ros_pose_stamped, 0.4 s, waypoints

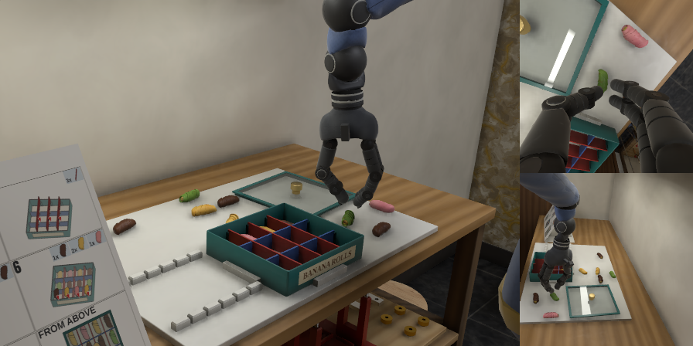R 628 -270 74, -13 -6 -99, -87 -47 14, 10, tips 0 -17 176, 15 16 178, -15 16 178. Base. Camera -30 718 533, 63 -69 -34, -72 -69 5
pose: {position: {x: 0.6277, y: -0.2704, z: 0.0738}, orientation: {x: 0.855, y: -0.513, z: -0.038, w: 0.060}}
gripper: {position: 0.0100}
thumb: {thumb_x: 0.0000, thumb_y: -0.0169, thumb_z: 0.1763}
index: {index_x: 0.0152, index_y: 0.0156, index_z: 0.1781}
middle: {middle_x: -0.0152, middle_y: 0.0155, middle_z: 0.1781}
base: {forward: 0.0000, left: 0.0000, turn_left: 0.000}

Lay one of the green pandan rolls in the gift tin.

pose: {position: {x: 0.6301, y: -0.2728, z: 0.0445}, orientation: {x: 0.857, y: -0.510, z: -0.038, w: 0.059}}
gripper: {position: 0.0000}
thumb: {thumb_x: 0.0000, thumb_y: -0.0051, thumb_z: 0.1718}
index: {index_x: 0.0152, index_y: 0.0058, index_z: 0.1746}
middle: {middle_x: -0.0152, middle_y: 0.0059, middle_z: 0.1746}
